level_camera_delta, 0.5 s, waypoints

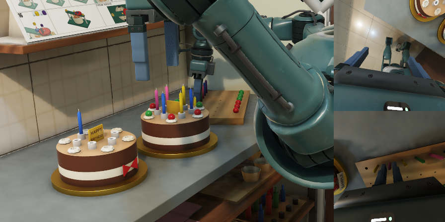R 72 369 1487, -14 99 3, 22 0 98, 17. L -22 139 787, 0 100 0, 39 0 92, 110. Base. Camera 427, -2 27 96, 100 6 0

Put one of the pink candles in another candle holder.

R500501500500501500494 B500500500
